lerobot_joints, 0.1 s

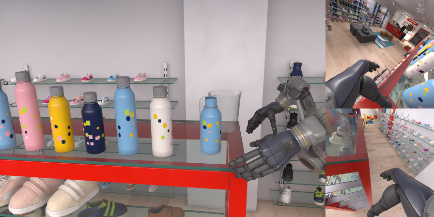R joints 75 94 -38 114 91 -103 82, 406 -268 1429, 18 46 -87, 84 -53 -11, 96, tips 15 -12 123, 21 106 124, 4 106 125, -13 107 122, -28 104 102. L joints -50 99 38 108 -68 -97 36, 514 183 1532, 70 -51 -50, -50 -85 17, 96, tips 15 12 123, 21 -106 124, 4 -106 125, -13 -107 122, -28 -104 102. Torso joints 792. Camera 581 937 1888, 19 -94 -28, -98 -19 -4
{"right_j1.pos": 74.9, "right_j2.pos": 93.8, "right_j3.pos": -37.8, "right_j4.pos": 114.4, "right_j5.pos": 91.1, "right_j6.pos": -103.0, "right_j7.pos": 82.3, "right_grip.pos": 100, "right_thumb_x.pos": 14.9, "right_thumb_y.pos": -12.0, "right_thumb_z.pos": 123.1, "right_index_x.pos": 21.1, "right_index_y.pos": 105.6, "right_index_z.pos": 124.2, "right_middle_x.pos": 3.9, "right_middle_y.pos": 106.3, "right_middle_z.pos": 125.3, "right_ring_x.pos": -12.6, "right_ring_y.pos": 106.7, "right_ring_z.pos": 121.6, "right_little_x.pos": -28.2, "right_little_y.pos": 104.3, "right_little_z.pos": 102.2, "left_j1.pos": -50.2, "left_j2.pos": 99.4, "left_j3.pos": 38.3, "left_j4.pos": 108.0, "left_j5.pos": -68.4, "left_j6.pos": -96.5, "left_j7.pos": 36.0, "left_grip.pos": 100, "left_thumb_x.pos": 15.0, "left_thumb_y.pos": 12.0, "left_thumb_z.pos": 123.1, "left_index_x.pos": 21.1, "left_index_y.pos": -105.6, "left_index_z.pos": 124.2, "left_middle_x.pos": 4.0, "left_middle_y.pos": -106.2, "left_middle_z.pos": 125.3, "left_ring_x.pos": -12.6, "left_ring_y.pos": -106.9, "left_ring_z.pos": 121.5, "left_little_x.pos": -28.1, "left_little_y.pos": -104.4, "left_little_z.pos": 102.2, "t1.pos": 791.6}

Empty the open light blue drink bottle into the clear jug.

{"right_j1.pos": 74.9, "right_j2.pos": 93.7, "right_j3.pos": -37.8, "right_j4.pos": 114.4, "right_j5.pos": 91.1, "right_j6.pos": -103.0, "right_j7.pos": 82.3, "right_grip.pos": 100, "right_thumb_x.pos": 14.9, "right_thumb_y.pos": -12.0, "right_thumb_z.pos": 123.1, "right_index_x.pos": 21.1, "right_index_y.pos": 105.6, "right_index_z.pos": 124.3, "right_middle_x.pos": 3.9, "right_middle_y.pos": 106.3, "right_middle_z.pos": 125.3, "right_ring_x.pos": -12.6, "right_ring_y.pos": 106.7, "right_ring_z.pos": 121.6, "right_little_x.pos": -28.2, "right_little_y.pos": 104.3, "right_little_z.pos": 102.2, "left_j1.pos": -52.5, "left_j2.pos": 97.8, "left_j3.pos": 41.0, "left_j4.pos": 110.9, "left_j5.pos": -59.3, "left_j6.pos": -91.8, "left_j7.pos": 36.9, "left_grip.pos": 100, "left_thumb_x.pos": 15.0, "left_thumb_y.pos": 12.0, "left_thumb_z.pos": 123.1, "left_index_x.pos": 21.1, "left_index_y.pos": -105.6, "left_index_z.pos": 124.2, "left_middle_x.pos": 4.0, "left_middle_y.pos": -106.2, "left_middle_z.pos": 125.3, "left_ring_x.pos": -12.6, "left_ring_y.pos": -106.9, "left_ring_z.pos": 121.5, "left_little_x.pos": -28.1, "left_little_y.pos": -104.4, "left_little_z.pos": 102.2, "t1.pos": 791.5}
